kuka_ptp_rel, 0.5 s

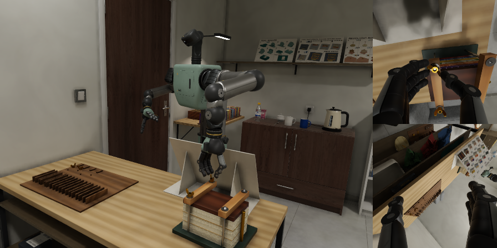R joints 113 128 -138 142 -47 13 3, 279 -221 201, 34 76 -56, -31 65 69, 126, tips 0 -76 145, 23 74 147, 0 74 147, -23 74 147. L joints 118 80 -129 77 -80 7 6, 422 645 195, -1 0 -100, -19 98 1, 22, tips 0 20 144, 23 -21 147, 0 -19 146, -23 -21 147. Torso joints 816. Base. Camera 1066 1386 592, -56 -81 -21, -83 56 4

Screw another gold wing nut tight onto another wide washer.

R: PTP_REL {A1 0.08, A2 -0.09, A3 -0.05, A4 -0.01, A5 0.02, A6 -0.04, A7 0.09}
L: PTP_REL {A1 2.20, A2 0.02, A3 1.26, A4 -0.15, A5 -3.47, A6 -0.47, A7 -0.46}
L: GRIP(47.0)
L: SET_thumb({thumb_x 0.0, thumb_y 9.1, thumb_z 0.3})
L: SET_index({index_x 0.0, index_y -7.6, index_z 0.9})
L: SET_middle({middle_x 0.0, middle_y -8.6, middle_z 1.2})
L: SET_ring({ring_x 0.0, ring_y -7.7, ring_z 0.0})
